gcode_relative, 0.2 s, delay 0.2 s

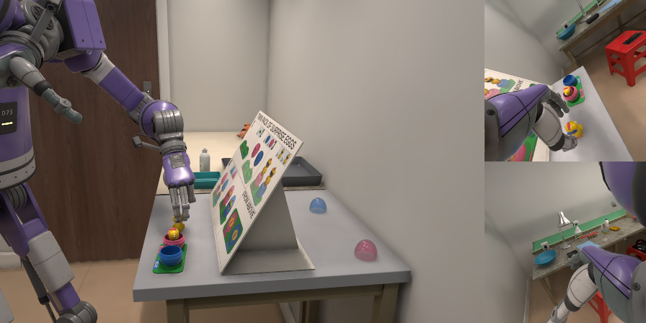R 427 -242 329, 74 -9 -67, -13 -99 0, 96, tips 15 -12 123, 21 106 124, 4 106 125, -13 107 122. L 398 139 53, 5 5 -100, -68 73 0, 46, tips 15 -16 124, 24 -78 125, 6 -77 126, -10 -40 66. Base. Camera 837 -568 408, -35 90 -27, 93 37 1

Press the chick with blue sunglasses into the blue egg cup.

T2 G91 G1 X0.0 Y0.0 Z0.0 A0.0 B0.0 C0.0 S43.1
T2 M100 (thumb) -0.1 -3.2 0.0
T2 M100 (index) 0.0 2.1 0.0
T2 M100 (middle) 0.0 3.0 0.0
